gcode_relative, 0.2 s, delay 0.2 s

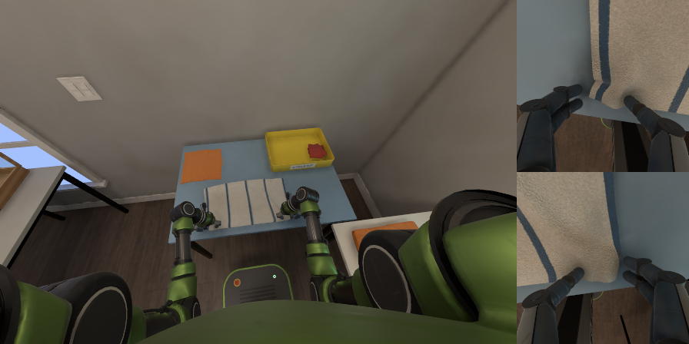R 392 -215 802, 0 -11 -99, 0 -99 11, 54, tips 0 -35 146, 12 36 147, -12 36 147. L 393 208 802, 1 10 -99, 0 -99 -10, 58, tips 0 39 146, 12 -36 146, -12 -36 147. Base. Head -8 56. Camera 101 -11 1698, 55 -8 -83, -14 -99 0

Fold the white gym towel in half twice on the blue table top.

T1 G91 G1 X0.0 Y0.4 Z7.6 A0.0 B0.0 C0.0 S60.6
T1 M100 (thumb) 0.0 -1.2 0.1
T2 G91 G1 X0.4 Y0.3 Z6.6 A0.0 B0.0 C0.0 S48.2
